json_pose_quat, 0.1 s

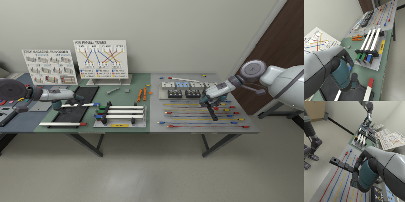R 576 -329 969, -2 1 -100, 4 100 1, 4, tips 23 40 133, 27 74 134, 9 56 79. L 561 446 964, 3 1 -100, -73 68 -2, 14, tips 24 -34 133, 26 -83 135, 9 -54 92. Base. Head 0 48. Camera 198 0 1434, 67 0 -74, 0 -100 0
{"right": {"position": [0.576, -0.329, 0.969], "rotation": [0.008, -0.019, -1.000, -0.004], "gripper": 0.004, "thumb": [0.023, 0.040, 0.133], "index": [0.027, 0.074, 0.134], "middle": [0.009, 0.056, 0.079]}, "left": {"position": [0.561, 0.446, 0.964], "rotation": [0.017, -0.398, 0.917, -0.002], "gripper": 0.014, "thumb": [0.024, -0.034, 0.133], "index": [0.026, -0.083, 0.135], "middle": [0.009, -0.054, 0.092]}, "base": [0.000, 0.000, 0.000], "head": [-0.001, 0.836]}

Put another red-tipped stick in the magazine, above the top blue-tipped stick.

{"right": {"position": [0.584, -0.263, 0.967], "rotation": [0.006, -0.019, -1.000, -0.009], "gripper": 0.000, "thumb": [0.024, 0.045, 0.131], "index": [0.028, 0.068, 0.131], "middle": [0.009, 0.055, 0.080]}, "left": {"position": [0.552, 0.491, 0.962], "rotation": [0.013, -0.517, 0.856, 0.002], "thumb": [0.025, -0.033, 0.133], "middle": [0.009, -0.055, 0.092]}, "head": [0.000, 0.835]}
